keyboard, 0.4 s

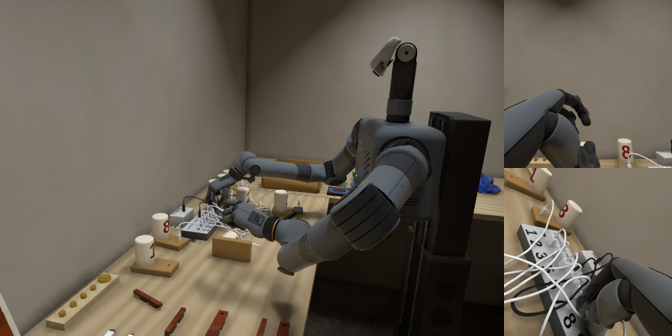R -128 551 1435, -15 99 6, -95 -13 -28, 0, tips 16 41 123, 24 50 124, 6 56 124, -14 43 56. L -50 423 1013, -57 46 68, 71 69 14, 12, tips 17 -26 108, 26 -67 109, 6 -44 75, -13 -40 66. Base. Camera 607, 1 26 97, 100 -3 0

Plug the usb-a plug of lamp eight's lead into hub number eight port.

R> a1 f5 w1 thumb 1 3 -4 index -1 -2 -2 middle 0 -2 -2
